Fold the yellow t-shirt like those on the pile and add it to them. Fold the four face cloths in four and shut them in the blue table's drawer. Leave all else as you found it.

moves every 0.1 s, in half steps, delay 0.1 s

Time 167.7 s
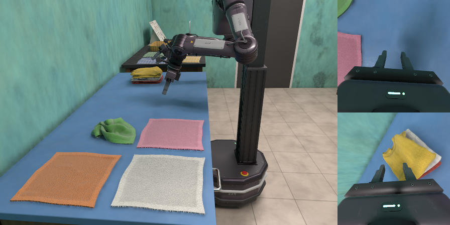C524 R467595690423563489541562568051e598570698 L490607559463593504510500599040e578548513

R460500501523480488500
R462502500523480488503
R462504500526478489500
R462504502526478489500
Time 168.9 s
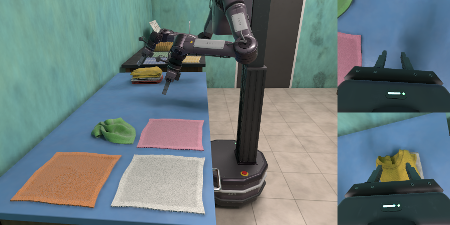C524 R442601691444583499511509599067e557564709 L490607559463593504510500599040e578548512

R480512504515488494500
R481512503510492497503
R483512502505496497500
R486512503
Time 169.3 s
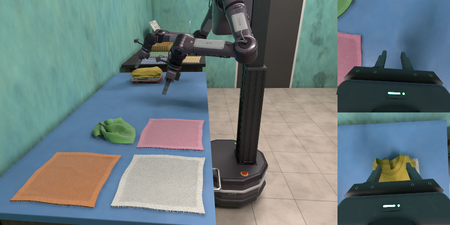C524 R437604691448585502504500600070e551560709 L490607559463593504510500599040e578548512

R493514499
R500520500
R503526501
R503528501
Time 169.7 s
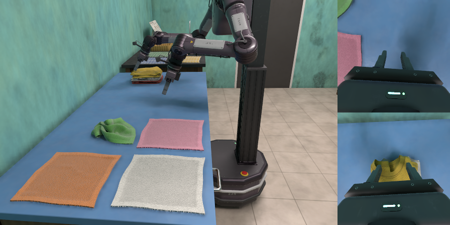C524 R436609691448585502504500600070e550560710 L490607559463593504510500599040e578548512

R503526501
R503522501500500500506
R503514501
R503504501498500501511
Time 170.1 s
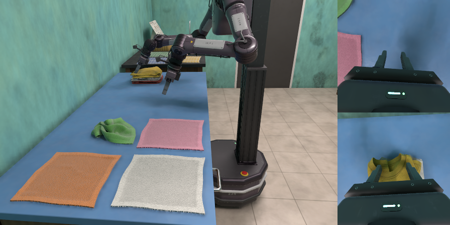C524 R436614691448585502504500600070e551560710 L490607559463593504510500599040e578548512

R502500504
R502500504500500500514
hold
R501500502500500500506
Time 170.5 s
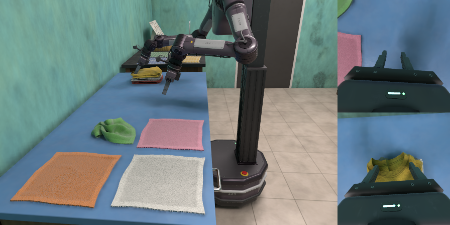C524 R436614692448585502504500600086e551560710 L490607559463593504510500599040e578548512

hold
R504500503
hold
hold
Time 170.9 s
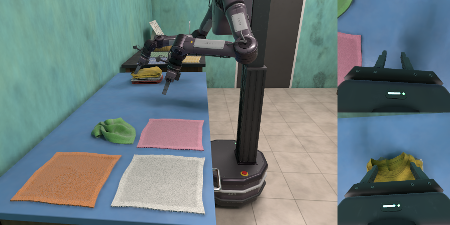C524 R436614692448585502504500600092e551560710 L490607559463593504510500599040e578548512

R501500502
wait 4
R502500499
hold
R503500501
hold
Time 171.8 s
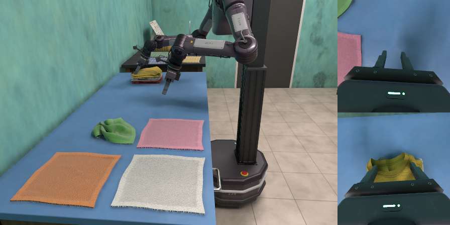C524 R436614692448585502504500600092e551560710 L490607559463593504510500599040e578548512

hold
R501502502
hold
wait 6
R507482501
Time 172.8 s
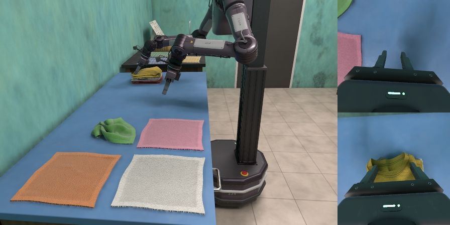C524 R436615692448585502504500600092e551560710 L490607559463593504510500599040e578548512

R515464499
R527456495501500497500
R536456492500502496500
R548460488498502496500
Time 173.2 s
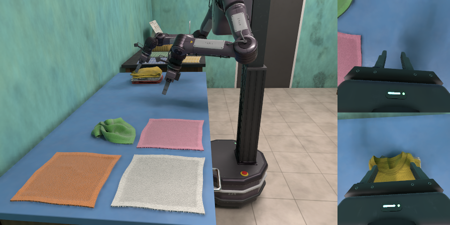C524 R440607691449586503505500600092e554562709 L490607559463593504510500599040e578548512

R560466486500502496493
R571474485499502494500
R576482482499500494483
R579488483499500494500
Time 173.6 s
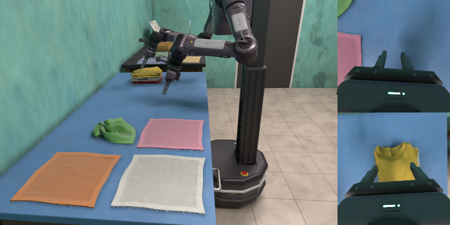C524 R454601688452588502506500600092e563567704 L490607559463593504510500599040e578548512

R581492482501502493477
R584498483
R585502482500502496490
R583504481499502494500
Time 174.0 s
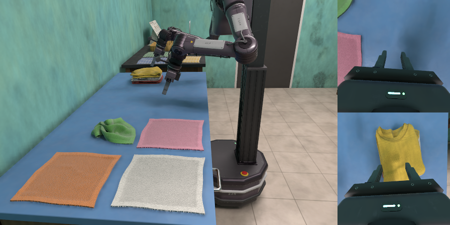C524 R471600684455589503507500600058e577572695 L490607559463593504510500599040e578548512

R580506480499502494492
R576508482499502494500
R571508485499502494492
R566508488500502496500
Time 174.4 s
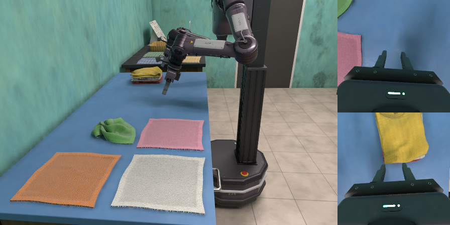C524 R488601680459591503508500600040e590573688 L490607559463593504510500599040e578548513

R560508486500500496495e542494503
R552508488500500496500e533494503
R543508491
R527506495499500498500
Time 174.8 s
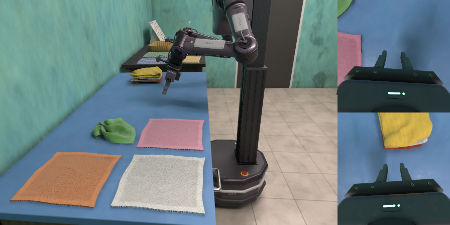C524 R501603677462592504509500600034e599571691 L490607559463593504511500599040e578548513

hold
hold
hold
hold
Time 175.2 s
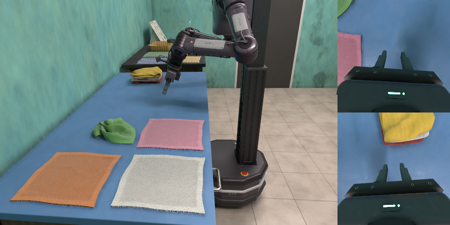C524 R503603676462592503509500600034e600571691 L490607559463593504510500599040e578548513

hold
B499503500
B498509500
B498516500
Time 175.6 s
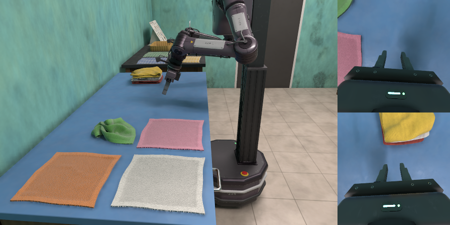C524 R503603676462593503509500600034e601571689 L490607558463593504510500599040e578548511

B497523500
B495529499
B494534499
B493540499
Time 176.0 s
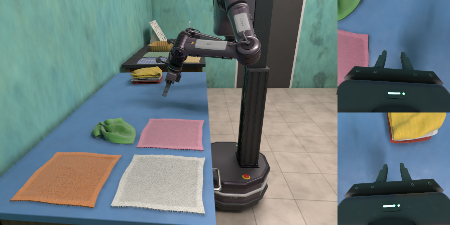C524 R503603665462593503509500600034e602571677 L491607547463593504511500599040e579548499

R502498499 B492545499
B492549499
B491553499
B490556499
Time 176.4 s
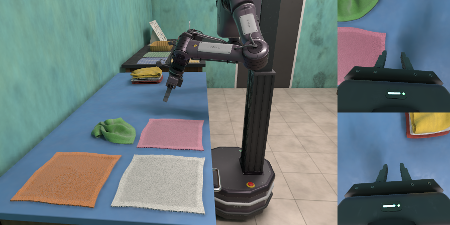C524 R505603644462592503509500600034e603571655 L492607527463593504511500599040e580548477

B490559499
B490561499
B489563499
B489564499
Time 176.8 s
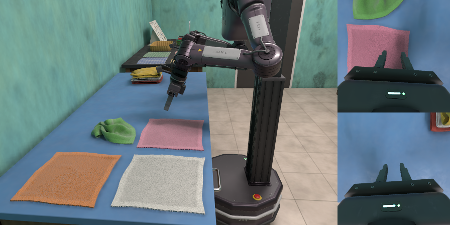C524 R507603618462592504510500600034e605571628 L494607500463593504511500599040e582548450

B489565499
B489564499
B490562499
B490561499
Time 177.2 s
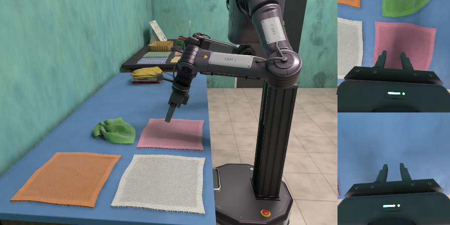C524 R509603589462592504510500599034e607571599 L495607472463593504512500599040e583548421

B490559499
B491555499
B491551499
B492548499
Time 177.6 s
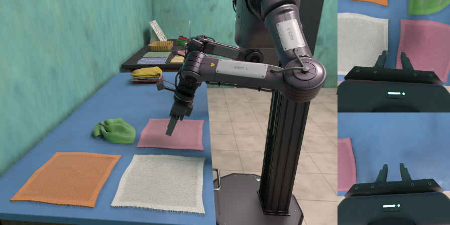C524 R511603564462592504510500599034e609571574 L497607446463593504512500599040e584548396

B493543499
B494538499
B494532500
B495526500
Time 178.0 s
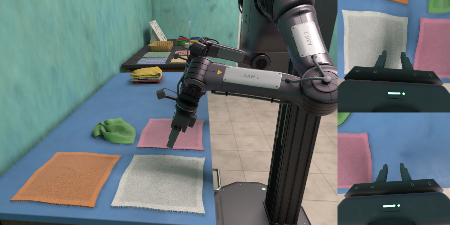C524 R512603545462593504511500599034e610571557 L497607428463593505512500599040e585548379

B497520500
B498514499
B499507500
hold
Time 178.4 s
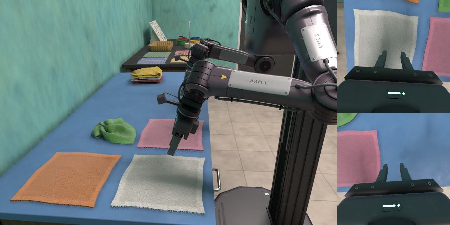C524 R513603537462593504511500599034e611571550 L498607420463593505512500599040e585548372

hold
hold
hold
hold
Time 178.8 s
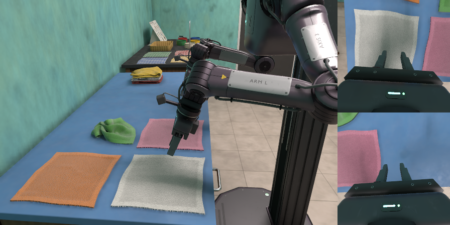C524 R513603538462593504511500599034e611571550 L498607420463593504512500599040e585548373

hold
hold
hold
R484502493499500498500 L489498522499500498500
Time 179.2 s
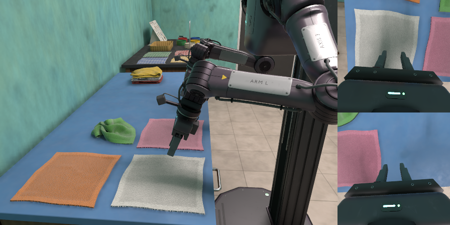C524 R512603537462593504511500599034e611571550 L498607420463593504512500599040e585548372

R465504483499500494500 L477498545499500494497e429528525
R451508474500500491500 L465500561500498491500e400524530
R445510471499500489500 L460502568499498489500e388516537
R442510470499500489500 L458502573499500489500e380500539
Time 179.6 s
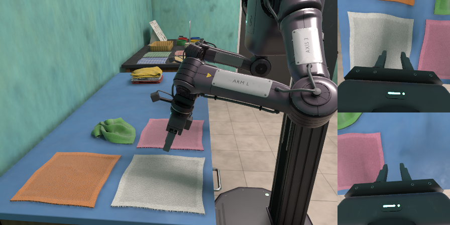C524 R504605533467594504511500599034e598574540 L492608430467594504511500599040e566553379

R442512470499500489500 L458504578500500488500e373474531
R440518469499500489500 L455508580500500488500e374462540
R435524470499498489500 L449512581498500488497e383466558
R434530472498498488500 L448518579498500488500e398470572
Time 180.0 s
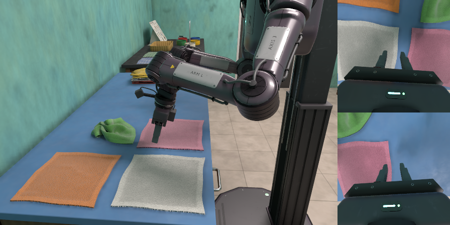C524 R490608526476597503510500599034e580573538 L482610447476597503511500599034e539547389

R437536473498500488500 L450524578500498488500e414470575
R446540477499500489500 L453532567500498488500e427470575
R456542483500500491500 L456538556500500491500e443476575
R465540487498500492500 L461540542499500494500
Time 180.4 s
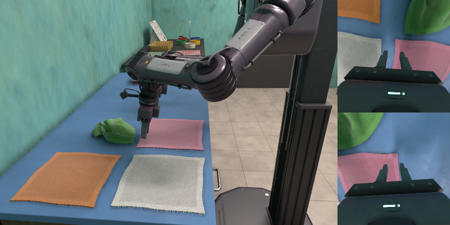C524 R477617520485599502510500600034e564568542 L470617462486599501510500600034e523541405

R474538494499500494500 L471538530499500494497
R486524496 L486526517
R497506499
R503498501498500501500
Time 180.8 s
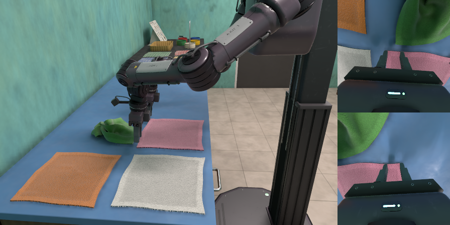C524 R471624519490599502510499600034e558565544 L464624468489599500510501600034e521540413

hold
hold
hold
hold
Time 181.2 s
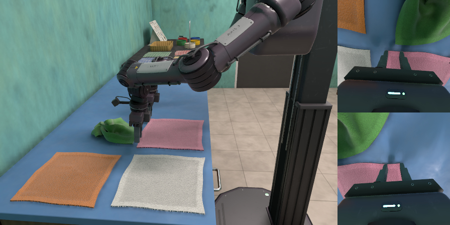C524 R471624519489599501510500600034e558565544 L464624468489599501510501600031e521541413

hold
hold
R504496500 L502498499
hold
hold
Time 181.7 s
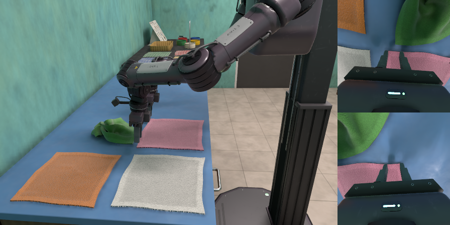C524 R471624519489599501510500600034e558565544 L464624468489599501510501600031e521541413

hold
R502502499 L503502501
R502512499 L503510501
R504518498 L504518500
R504520498 L506522499
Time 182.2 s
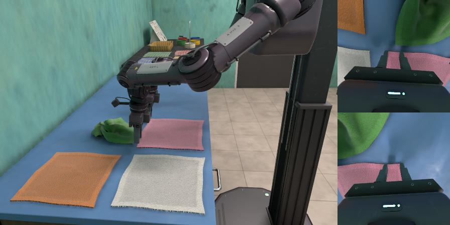C524 R471626518490599501510500600034e558565545 L464626468489599501510500600031e521541413

R504518498 L504518500
L504512500
R502500499500500500497 L503508501
hold
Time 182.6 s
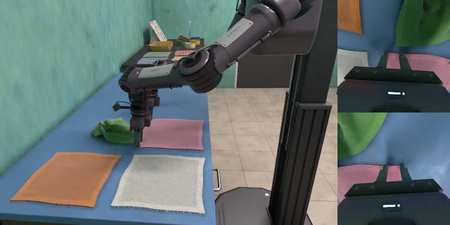C524 R472628518489599501510500600034e558565546 L465629468489599501510500600031e522542414

R502502499
R502504499 L504504500
hold
R503504501
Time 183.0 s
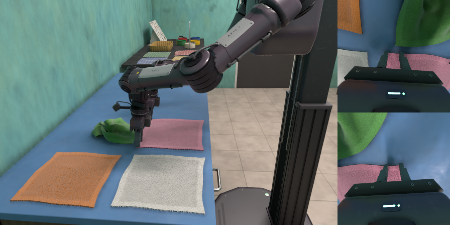C524 R472629518490599501510500600031e558564546 L465629468489599501510500600031e522542414

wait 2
R503504501500500500493 L503504501501500497493
R502504499 L504504503
R503506496500500500490 L505504504500500500490
R502504495 L503504505
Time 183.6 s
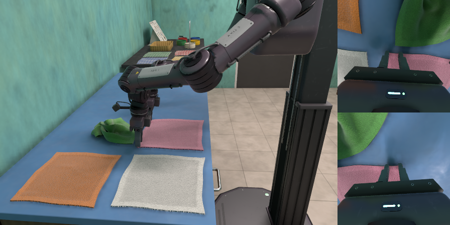C524 R472629517489599501510500600022e557564546 L465629469490599501510500600021e521542414

R503504494500500500492 L505504504498500501492
R503506494 L503506505
R503506496500500500496 L504506503500500500496
R503506496 L505504504
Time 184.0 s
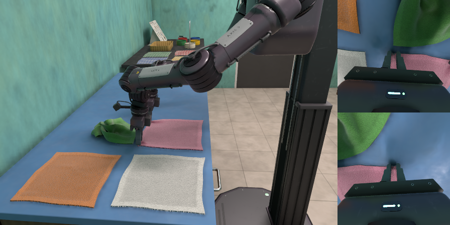C524 R471629516489599501510500600010e557564545 L465629470489599501510500599009e521542415

R504506495500500500497 L505506504500500500497
R503506494 L503506505
R504506495 L505506504
R503506494 L505504504
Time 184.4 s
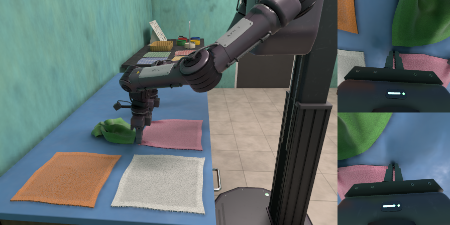C524 R471629515489599501510500600005e557564545 L465629471489599501510500599005e521542416

R503506494 L505504504
hold
hold
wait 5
R511498499499500503500 L512498500501500502500
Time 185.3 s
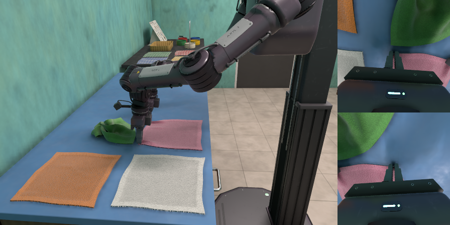C524 R471629515489599501510500600005e557564545 L465629471489599501510500599005e521542416

R519490497500500504500 L518490499500500504500
R524482498501500506500 L523482496499498507500
R526474497499500507500 L526474497500498509500
R526472497500500509500 L527472494500500509500
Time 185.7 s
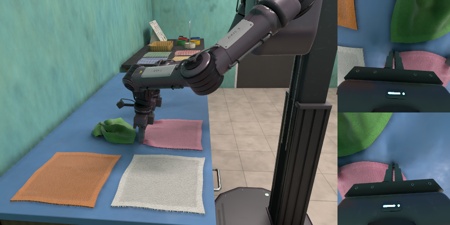C524 R475626514485599501510500600005e563567546 L468626471485599501509500600005e524544410

R526474497500500509500 L528474496502500508500
R529472498502500508500 L526472497502500508500
R530470497501500511500 L528472496500500509500
R532470496501500511500 L532470496500500512500
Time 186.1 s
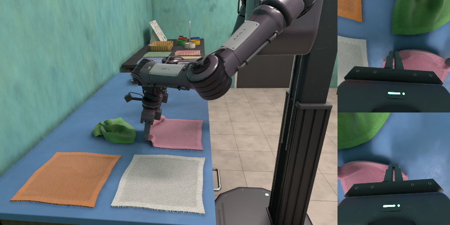C524 R480620513479598502510500600005e571570548 L474620470479598502509500600005e527544403

R534470495501500511495 L534468495500500512500
R534468495501500511500 L535468497501500511500
R535468497501500511500 L535468497501500511500
R535466497501500511500 L534466495501500511500
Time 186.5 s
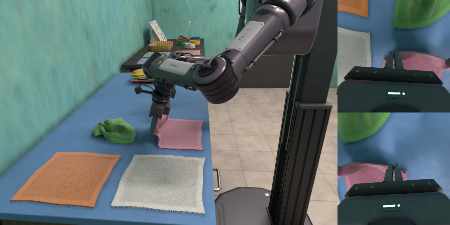C524 R487613512470595503510500600005e580572551 L481613469470595503509500600005e531544397

R535468497502500512500 L536466494502500512500
R537470496501500513500 L538470495501500513500
R538472495501500513500 L538472495500500512500
R538478495501500513500 L537478498500500512500
